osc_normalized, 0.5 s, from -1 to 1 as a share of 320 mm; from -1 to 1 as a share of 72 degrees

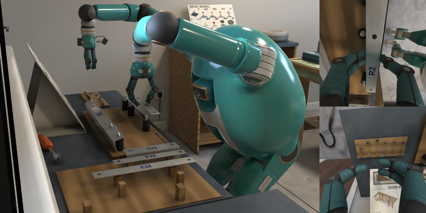R 469 -438 132, 0 0 -100, 2 100 0, 20, tips 0 -19 129, 12 18 130, -12 18 130. L 357 -78 77, 3 1 -100, -100 0 -3, 27, tips 0 23 145, 12 -21 147, -12 -21 147. Base. Camera 830 1262 504, -36 -88 -30, -93 37 1

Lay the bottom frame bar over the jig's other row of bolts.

[0.000, 0.000, 0.000, 0.000, 0.000, 0.000, 0.69, 0.000, 0.000, 0.000, 0.000, 0.000, 0.000, 0.000, 0.000, 0.000, 0.083, -0.001, -0.007, 0.013, 0.028, -0.007, 0.80, 0.000, 0.000, 0.000, 0.000, 0.000, 0.000, 0.000, 0.000, 0.000, 0.000, 0.000, 0.000]
